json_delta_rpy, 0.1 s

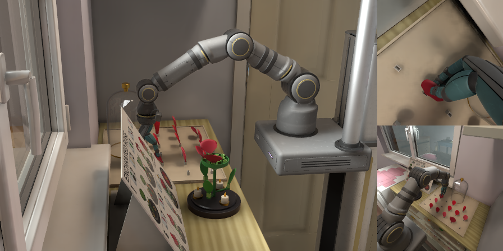R 539 49 48, -58 0 -81, 81 0 -58, 0, tips 13 35 104, 17 45 105, 4 45 105. Base. Camera 626 1455 711, -13 -92 -37, -99 13 1

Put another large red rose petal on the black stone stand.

{"arm": {"position": {"x": -0.1, "y": 0.1, "z": 3.0}, "grip": 0.01}}
